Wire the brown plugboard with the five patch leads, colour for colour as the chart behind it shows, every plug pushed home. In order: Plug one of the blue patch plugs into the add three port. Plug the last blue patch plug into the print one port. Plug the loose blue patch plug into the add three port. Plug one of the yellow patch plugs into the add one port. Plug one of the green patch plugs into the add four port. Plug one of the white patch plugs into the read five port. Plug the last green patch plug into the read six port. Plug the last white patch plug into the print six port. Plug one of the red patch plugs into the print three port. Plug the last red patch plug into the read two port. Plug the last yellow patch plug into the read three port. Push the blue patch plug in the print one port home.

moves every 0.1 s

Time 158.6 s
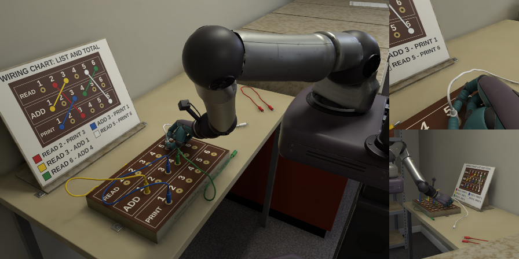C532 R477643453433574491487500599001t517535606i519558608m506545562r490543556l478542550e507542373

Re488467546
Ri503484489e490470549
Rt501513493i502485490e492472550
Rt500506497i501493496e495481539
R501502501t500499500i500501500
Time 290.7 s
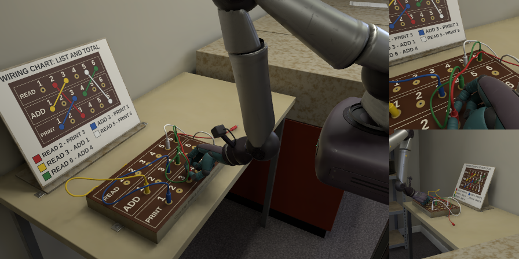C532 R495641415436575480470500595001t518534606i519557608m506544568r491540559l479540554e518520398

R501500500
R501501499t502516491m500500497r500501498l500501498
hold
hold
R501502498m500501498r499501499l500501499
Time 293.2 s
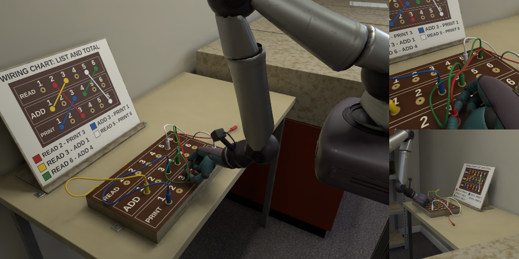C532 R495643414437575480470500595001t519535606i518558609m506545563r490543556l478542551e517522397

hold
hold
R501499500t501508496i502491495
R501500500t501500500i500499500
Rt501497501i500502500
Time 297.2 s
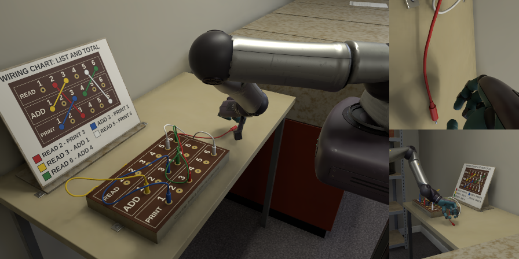C532 R537646498536571560414500551007t518531606i518563608m506543574r490540566l478540560e509552395

R502508501
hold
hold
hold
R499504500498506501500
R498508500497511502500
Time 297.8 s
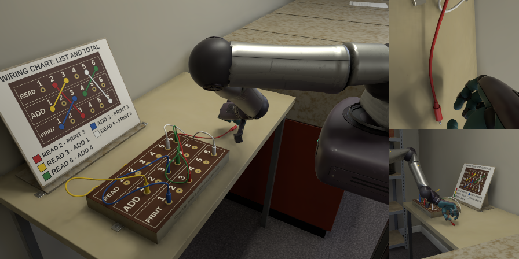C532 R537648498536571561414500550007t518531606i518563608m506543574r490540566l478540560e509555394

R498513500497510502500
R500516500
R502517499
R501515499
R501509500
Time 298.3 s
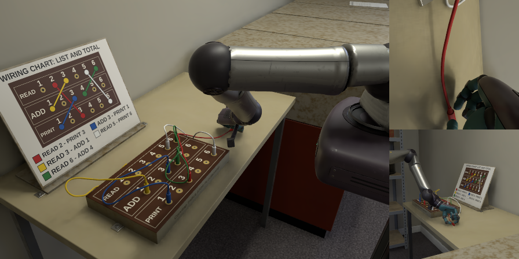C532 R536655497540573555419500559007t518531606i518563608m506543574r490540566l478540560e509558395

hold
hold
R501504500t500505500i500495500
R501506500
hold
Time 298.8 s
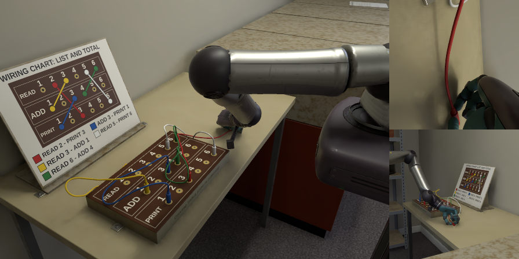C532 R536656498540573555419499559002t517535606i518561607m506543574r490540566l478540560e509559395

Ri500495501
hold
Rt500498500i500499500
Rt501503498i501495497m500500498r500500498l501500498
Rt502507496i502491495m500500497r500500497
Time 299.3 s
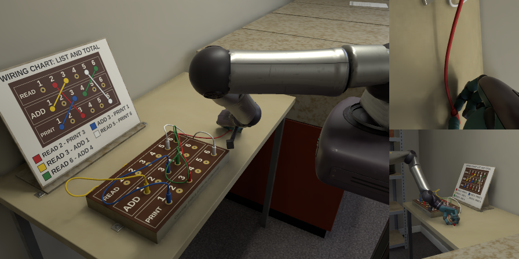C532 R536656498540573555419499559001t517536605i518560606m507544573r490540565l479540559e509560395

Rt502509495i502490495m500500497r500500497l501500497
Ri502490497m500500497r500500497
Rm500500497r500500497l500500498
Rm500500497r500500497l500500498
R502503499t502509495m500500497r500500497l500500498
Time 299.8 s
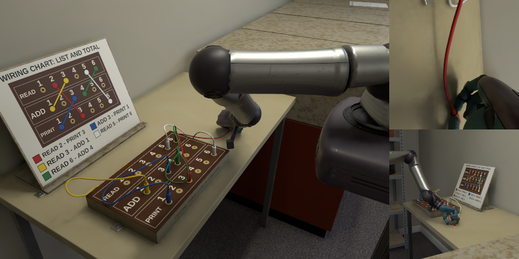C532 R536656498540573555419499559000t517536605i519559606m507544568r490540560l479540555e509559395

R502500499
R502494499i501490496m500500497r500501497l500501498
R502486499
R501474499t501509495i501491496m500500497l500501498
R498463498t501506497i501495498m500501498r499501499l500501498
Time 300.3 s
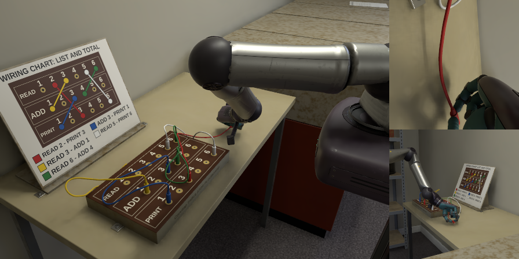C532 R536652497540573555419500559001t518535606i518558607m507544564r490541557l479541552e509555395

R494453497497501503500t501505498i501496499r499501499
R489445496493501505500m500501499l500501499
R484442495488501509500r500501499
R479443494485500511500t500506497i500495497
R474447492483500512500t501507497i501494497
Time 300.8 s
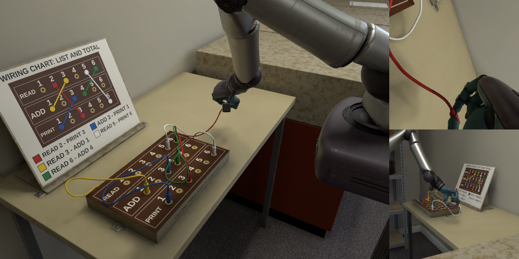C532 R529628494532584544420500559001t517535606i518558607m507545563r490542556l478542551e519520401

R469450490482500513500t501508496i501493497r500501500
R463453488482500513500t501510495i501492496
R460457487482500513500i502490495
R459461485483499512500t501512494i502489494
R460465485484500512500
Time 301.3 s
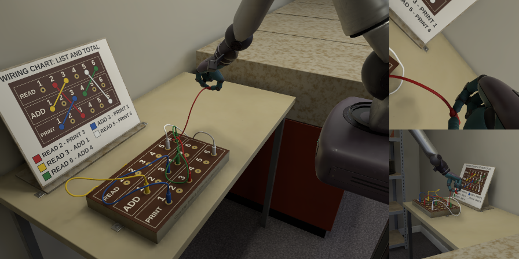C532 R512610488515597520419500559001t517536606i518558608m507545563r490543556l478542551e550489417

R459467481484500512500
R458469477483500513500
R457471472482500513500
R458473469482500514500
R459478464482500514500
